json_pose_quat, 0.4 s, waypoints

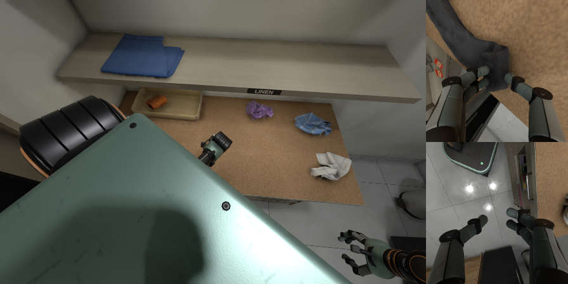R 341 -344 987, 4 10 -99, 91 41 7, 32, tips 0 -25 145, 12 24 147, -12 24 146. L 260 263 847, -42 22 -88, 78 -41 -47, 26, tips 0 22 145, 12 -21 147, -12 -21 147. Base. Head 40 62. Camera 102 40 1633, 36 30 -88, 64 -77 0
{"right": {"position": [0.341, -0.344, 0.987], "rotation": [0.013, -0.542, -0.839, -0.052], "gripper": 0.032, "thumb": [0.000, -0.025, 0.145], "index": [0.012, 0.024, 0.147], "middle": [-0.012, 0.024, 0.146]}, "left": {"position": [0.260, 0.263, 0.847], "rotation": [0.209, -0.831, -0.499, 0.127], "gripper": 0.026, "thumb": [0.000, 0.022, 0.145], "index": [0.012, -0.021, 0.147], "middle": [-0.012, -0.021, 0.147]}, "base": [0.000, 0.000, 0.000], "head": [0.696, 1.080]}

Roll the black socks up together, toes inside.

{"right": {"position": [0.341, -0.343, 0.987], "middle": [-0.012, 0.025, 0.147]}, "left": {"position": [0.258, 0.265, 0.828], "rotation": [0.208, -0.832, -0.499, 0.126], "middle": [-0.012, -0.022, 0.147]}}
